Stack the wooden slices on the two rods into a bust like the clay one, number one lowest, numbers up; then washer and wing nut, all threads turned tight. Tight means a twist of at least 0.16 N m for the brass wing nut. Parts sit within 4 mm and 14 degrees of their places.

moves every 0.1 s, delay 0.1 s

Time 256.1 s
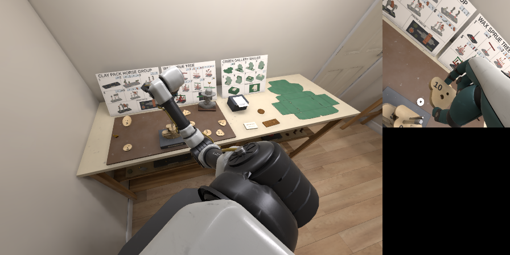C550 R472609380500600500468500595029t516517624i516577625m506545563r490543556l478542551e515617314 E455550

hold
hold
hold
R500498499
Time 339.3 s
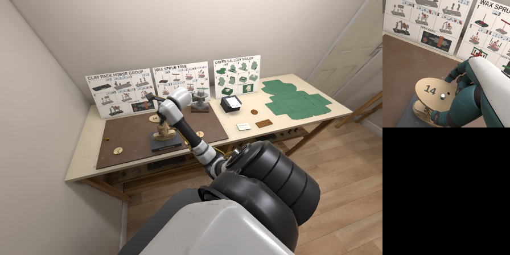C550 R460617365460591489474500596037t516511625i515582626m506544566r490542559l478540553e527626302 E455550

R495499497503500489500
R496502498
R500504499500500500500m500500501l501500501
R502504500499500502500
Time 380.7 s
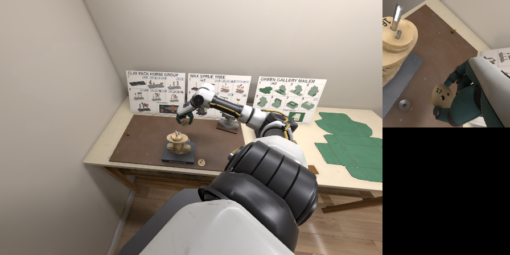C550 R489634372500600500400500510025t515519625i514574626m506545563r490542556l478542551e576588322 E455550

R474478502500520500500
R478479501500520500500
R482482500500520500500
R488486500501520500500
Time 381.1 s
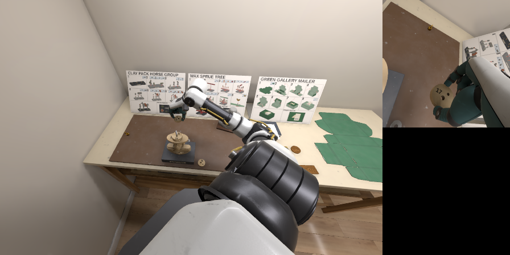C550 R480625374500600500408500540025t515519625i514574626m506545563r490542556l478542551e562604320 E455550

R490488500500520500500
R491489500500520499500
R491490500500519499500
R491491500501519499500
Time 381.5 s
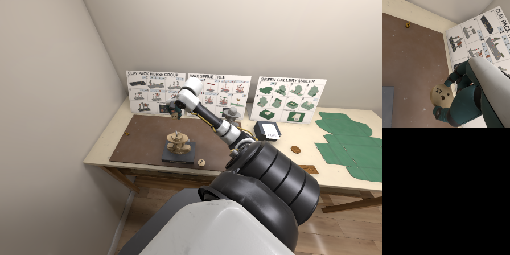C550 R476622374500600499421500561025t515519625i514574626m506545563r490542556l478542551e553611317 E455550

R492491500501520500500
R492490500500520500500
R492490500500520499500t499512498r499501500
R491490501500519499500
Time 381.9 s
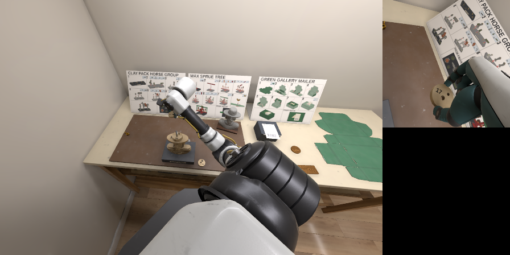C550 R473618375499600499444500583025t515520625i514574626m506545563r490542556l478542551e532620312 E455550

R490490501501519499500
R490489501501520499500
R489489501500520499500
R488487501500519499500
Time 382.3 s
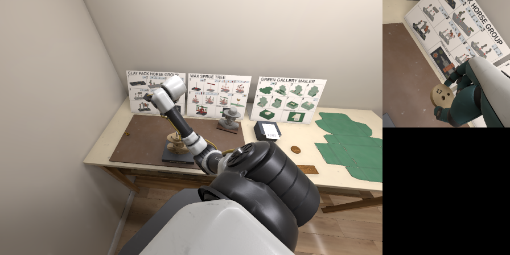C550 R470614376500600500468500595025t513520624i514574626m506545563r489543556l478542551e513621308 E455550

R486486502500519500500t502512498i502487497
R485485502501516500500
R485487501501511499500
R490491500500506499500
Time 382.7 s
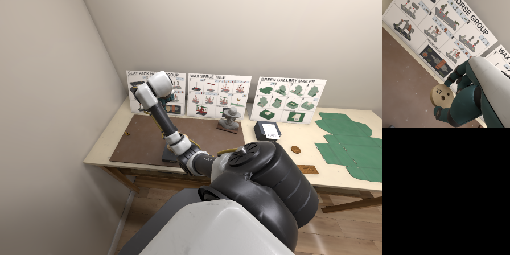C550 R464609377500600500489500599025t514519625i515573625m506545563r489543556l478542551e498617306 E455550

hold
hold
hold
hold
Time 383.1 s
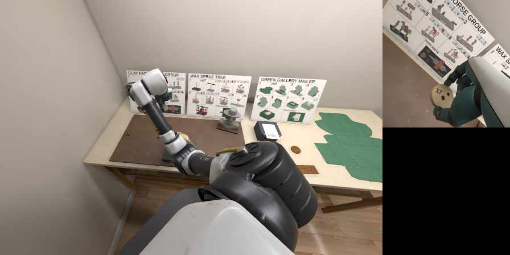C550 R463609377500600499491501600025t514519625i515573625m506545563r489543556l478542551e496616306 E455550

hold
hold
R500498498
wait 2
B498502497
B491509489
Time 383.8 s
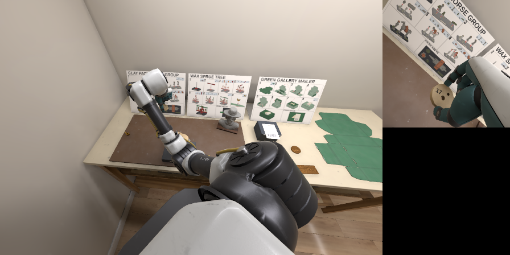C550 R463609377500600499491501600025t514519625i515573625m506545563r489543556l478542551e496616305 E455550

B482519478
B475528469
B470534463
R499497495501500500500 B468535461
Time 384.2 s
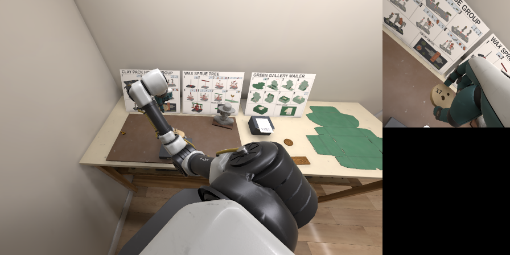C551 R463609375500600499491501600025t514519625i515573625m506545563r489543556l478542551e495616302 E455550

B471533463
B476527469
B484518479
B493507491
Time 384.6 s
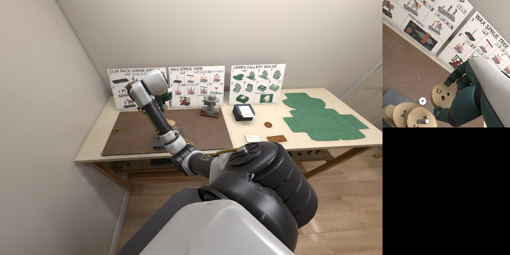C550 R463608378500600500491500600025t514519625i515573625m506545563r489543556l478542551e496616308 E455550

hold
hold
hold
hold
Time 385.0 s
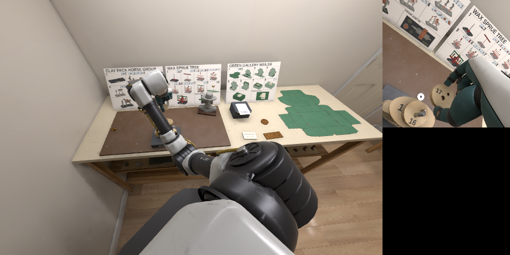C550 R463609377500600499491501600025t514519625i515573625m506545563r489543556l478542551e496616305 E455550

hold
hold
hold
hold
